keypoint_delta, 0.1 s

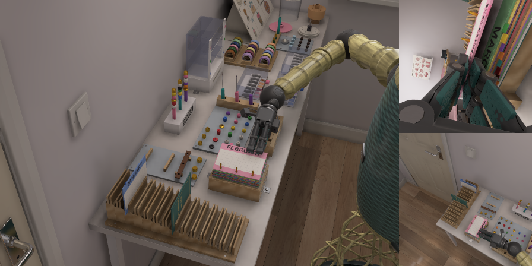R 189 982 1112, -32 21 -93, 7 98 19, 5. Base. Camera 1091, 1 64 77, 100 -1 0

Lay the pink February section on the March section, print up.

R504500512499488497501510502 B500500500
